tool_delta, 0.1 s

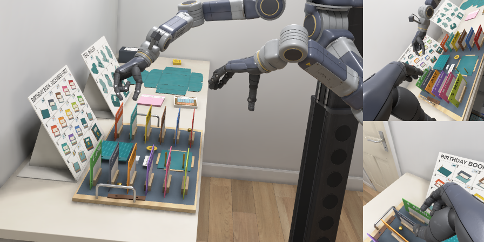R -131 498 1584, 13 80 -59, -98 1 -21, 16, tips 15 25 124, 15 68 125, 6 44 75, -10 40 66, -22 39 59. L 170 398 1342, -18 97 18, 70 26 -67, 96, tips 15 12 123, 21 -106 124, 4 -106 125, -13 -107 122, -28 -104 102. Base. Camera 763, 2 34 94, 100 -7 0

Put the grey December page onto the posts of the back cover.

R518507520500491510499t500500500i500501500m500500500r500500501l500500500 L500501500 B500500500
